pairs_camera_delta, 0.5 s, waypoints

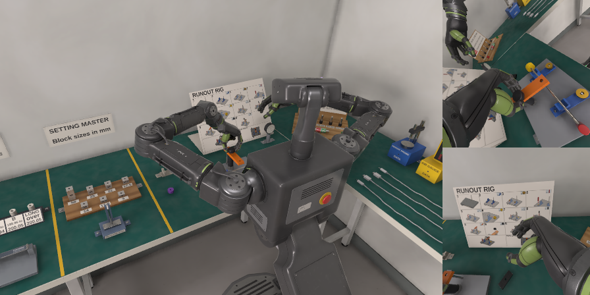R 197 -162 1438, -64 70 30, -24 -56 79, 45, tips 15 17 124, 24 76 126, 6 76 126, -10 40 66, -21 39 60. L 42 7 1324, -2 82 57, -92 20 -33, 24, tips 16 -29 124, 23 -67 125, 6 -68 125, -10 -40 63, -21 -39 57. Base. Camera 882, 2 -82 -57

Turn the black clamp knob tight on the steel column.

R: position x=+0 y=+0 z=+0 grip=+1 thumb thumb_x=+0 thumb_y=+0 thumb_z=+0 index index_x=+0 index_y=+0 index_z=+0 middle middle_x=+0 middle_y=+0 middle_z=+0 ring ring_x=+0 ring_y=+0 ring_z=+0 little little_x=+0 little_y=+0 little_z=+0 | L: position x=+1 y=-2 z=+1 rotation rx=-0.4 ry=+9.5 rz=+6.6 grip=-16 thumb thumb_x=+3 thumb_y=-32 thumb_z=-13 index index_x=-2 index_y=+17 index_z=-5 middle middle_x=-1 middle_y=+17 middle_z=-6 ring ring_x=+0 ring_y=+0 ring_z=-5 little little_x=+0 little_y=+0 little_z=-3 | base forward=+0 left=+0 turn_left=+0.0
